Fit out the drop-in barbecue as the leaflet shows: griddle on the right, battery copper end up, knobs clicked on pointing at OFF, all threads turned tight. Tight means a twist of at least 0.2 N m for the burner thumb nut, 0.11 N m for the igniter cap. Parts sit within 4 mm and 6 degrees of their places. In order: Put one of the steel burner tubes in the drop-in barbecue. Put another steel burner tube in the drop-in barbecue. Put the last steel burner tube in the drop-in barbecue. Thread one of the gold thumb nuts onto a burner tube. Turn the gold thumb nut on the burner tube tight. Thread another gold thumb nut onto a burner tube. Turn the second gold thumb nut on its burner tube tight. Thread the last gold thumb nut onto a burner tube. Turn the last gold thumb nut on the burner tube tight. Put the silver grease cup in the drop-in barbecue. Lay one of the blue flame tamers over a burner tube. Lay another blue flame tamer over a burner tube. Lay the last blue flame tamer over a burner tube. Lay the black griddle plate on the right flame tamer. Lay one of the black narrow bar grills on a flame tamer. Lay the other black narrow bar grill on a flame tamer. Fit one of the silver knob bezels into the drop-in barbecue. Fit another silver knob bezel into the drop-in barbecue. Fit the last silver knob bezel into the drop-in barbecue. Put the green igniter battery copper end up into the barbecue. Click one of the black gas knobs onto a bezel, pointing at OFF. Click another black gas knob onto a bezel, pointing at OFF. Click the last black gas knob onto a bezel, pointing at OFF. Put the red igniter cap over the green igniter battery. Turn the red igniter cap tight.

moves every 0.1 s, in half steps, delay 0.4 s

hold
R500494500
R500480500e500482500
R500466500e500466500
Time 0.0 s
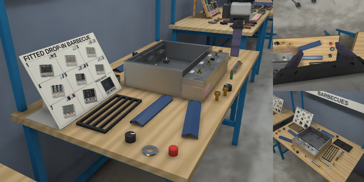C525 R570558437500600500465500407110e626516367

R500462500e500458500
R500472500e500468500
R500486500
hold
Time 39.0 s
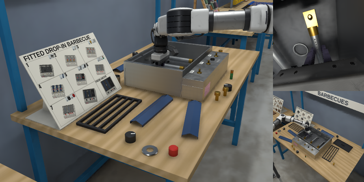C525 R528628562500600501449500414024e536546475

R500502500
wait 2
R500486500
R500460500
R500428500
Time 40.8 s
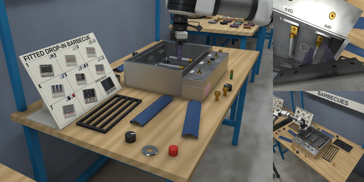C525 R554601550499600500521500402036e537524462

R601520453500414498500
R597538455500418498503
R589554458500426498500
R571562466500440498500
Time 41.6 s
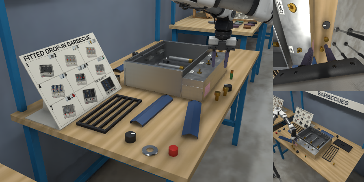C525 R595609531499600500599501485039e538521469

hold
R500500500
hold
hold
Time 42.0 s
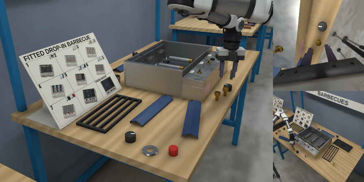C525 R600616529499600500600501499042e537525472

hold
R500520500
R500542498502500498500
R500558498
R500562498
R500552498
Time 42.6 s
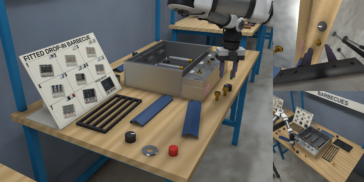C525 R600617529499600500600501499042e537526473

R500538500
R500518500
R500506500
hold
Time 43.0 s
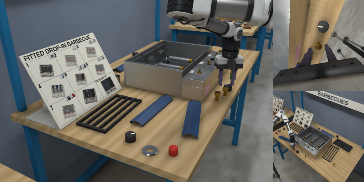C525 R600629528501600500600499499042e537534475

R500500500500500500460
R500500500500500500460
R500500500500500500460
hold
hold
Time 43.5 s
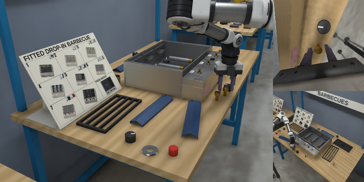C525 R600632528501600500600499499042e536536475

R500500500500500500471
hold
hold
hold
hold
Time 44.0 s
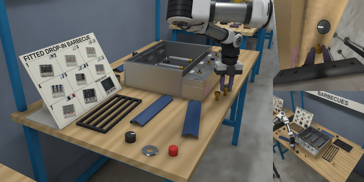C525 R600632528501600500600499499024e536536475

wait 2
R500472500e502474498
R496442502500496500500
R484416508500486500500
R468404515500472500500
R451400523500456500500
R439404530498444500500
R433410534498438498500
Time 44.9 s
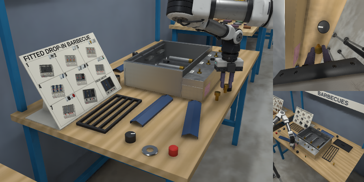C525 R599624529500600501600500501024e537528472

R427418536500432500500
R415444542500422500500
R403470547500412500500
R397490551498408500500
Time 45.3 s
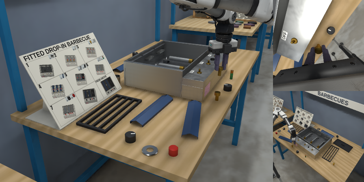C525 R589604534500600500594500534024e538516463

R395498551500406500500
R397500551500406500500
R397502551500406500500
R397504551500406500500
